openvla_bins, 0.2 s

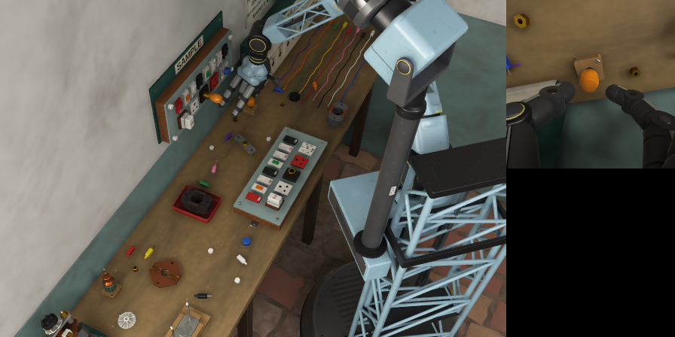R -5 -270 2118, -11 55 82, -67 57 -47, 37, tips 0 -31 176, 30 123 158, 0 29 178, -30 124 157. Camera 2347, 1 -64 -77

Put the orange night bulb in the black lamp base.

126 136 141 128 128 128 62 128 128 128 128 128 128 128 128 128 128 128 128
